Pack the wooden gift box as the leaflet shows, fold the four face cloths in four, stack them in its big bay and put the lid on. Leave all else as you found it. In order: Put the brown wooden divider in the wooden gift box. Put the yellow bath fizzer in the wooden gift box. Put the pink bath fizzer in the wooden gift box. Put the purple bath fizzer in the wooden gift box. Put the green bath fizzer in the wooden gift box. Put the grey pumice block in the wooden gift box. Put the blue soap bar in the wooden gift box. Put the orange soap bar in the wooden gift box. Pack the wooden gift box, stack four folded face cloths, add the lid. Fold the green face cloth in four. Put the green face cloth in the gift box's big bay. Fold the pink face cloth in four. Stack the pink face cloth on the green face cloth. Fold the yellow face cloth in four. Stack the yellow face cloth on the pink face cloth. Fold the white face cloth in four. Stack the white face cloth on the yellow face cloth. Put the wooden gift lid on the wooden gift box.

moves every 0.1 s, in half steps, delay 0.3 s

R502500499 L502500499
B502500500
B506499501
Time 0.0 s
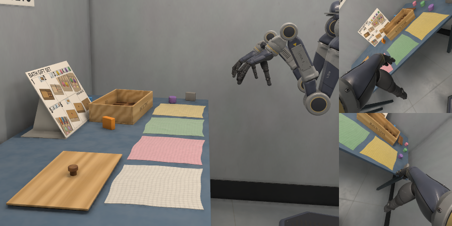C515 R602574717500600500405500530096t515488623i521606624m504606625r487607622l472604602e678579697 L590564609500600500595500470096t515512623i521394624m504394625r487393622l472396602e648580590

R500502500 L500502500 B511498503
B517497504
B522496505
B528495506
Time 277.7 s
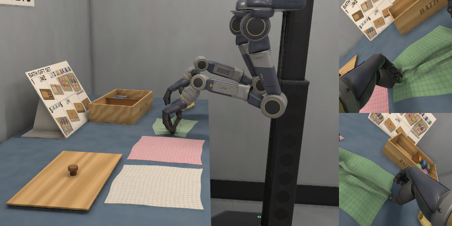C515 R509604665498600495400498509042t515518625i521575625m504576626r488576622l472578609e610579672 L505616612499600505600501491000t512462623i521454624m503452626r488451622l472449609e602579576

Lt500511501i500487499m501491500r501493498
Lt500503500
Lm500499500
Li500501500
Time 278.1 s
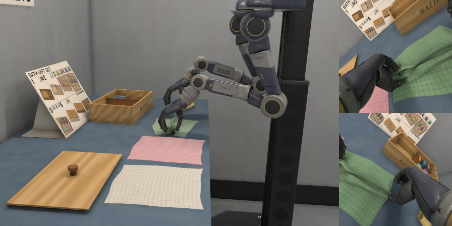C515 R509604665498600495400498509042t515518625i521575625m504576626r488576622l472578609e610579672 L505616612499600505600501491038t515480625i521427625m504427626r488430622l472424609e602579576

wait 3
R498500501t500495500i500506501m500505500r500505500l500505500 L500498498t500505500i500494500m500494500r500494500l500495500
R493498502t500490500i500510501m500510500r500510500l500510500 L500492498t500511500i500489500m500489500r500489500l500490501
R489498501i500509500 L498484500t500510500
R487498501 L498478500l500495500
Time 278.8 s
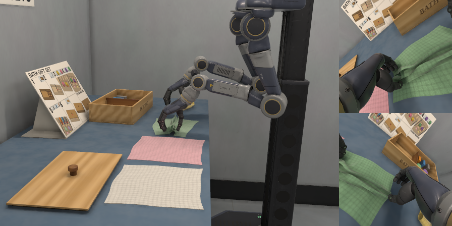C515 R509604665498600495400498509042t515518625i521575625m504576626r488576622l472578609e610579672 L505616612499600505600501491041t515481624i521426625m504425626r488425622l472423609e602579576

R487498503 L498476500
R487498503 L496476499
R487496503 L488474499
R485496502 L478474498
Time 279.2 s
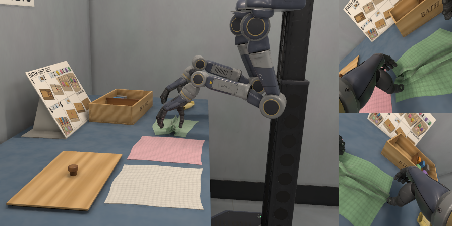C515 R507603665498600495400498509061t515509625i521585625m504585625r488586622l472588609e606580674 L505612612499600505600501491061t515491625i521415625m504415626r488415622l472413610e601580576

R485496502 L471474499
R487498503 L471474501
R491498502 L477478500
R494498500 L486486498
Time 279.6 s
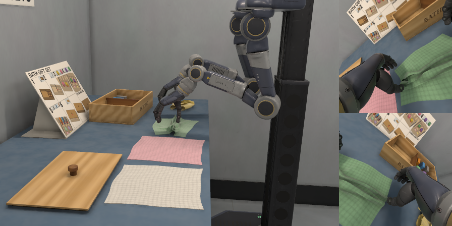C515 R503602666498600495400498509062t515508625i521585625m504585625r488586622l472588609e602582679 L501606612499600505600501491062t515492625i521415625m504415626r488414622l472413609e596581577

L494494499
R500500500
hold
hold
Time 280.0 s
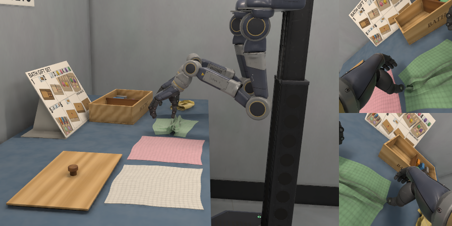C515 R501601666498600495400498509062t515508625i521585625m504585625r488586622l472588609e598582682 L497601612499600505600501491062t515492625i521415625m504415626r488414622l472413609e589582578

hold
R492508498t500503500i500495500m500495500r500495500l500495500 L496510501502498500500t500494500i500505500m500505500r500505500l500505500
R485518494498498500500 L492522500502496500500
R478528490 L488532499502494500500i500505500m500505500r500505500
R471532491498498500500t500499500i501500500m500499500 L488538499504494499500t500496500i500505500m500505500r500505500l500504500
R475534492496498499500t500505500i500497500m500498500 L490536499t500501500i500501500m500501500
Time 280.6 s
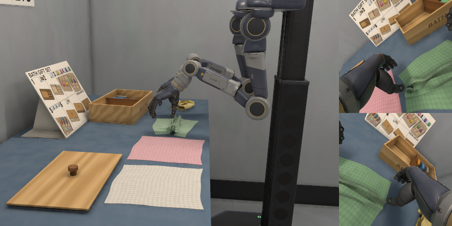C515 R500602666498600495400498509061t515509625i521584625m504585626r488585622l472587609e597583683 L496602612499600506600501492060t515491625i521416625m504416626r488415622l472414610e588582578

R483532494t500501500i500499500m500499500 L494530500t500491499i500505500m500503499
R493530496t500504500i500497500m500498500 L500528500t500498500i500502500m500502500
R500528498500498500500t500500499i500501500m500501500 L502528500t501491499i500505499m500504499
R502528500 L502526500t500502500i500499500m500501500
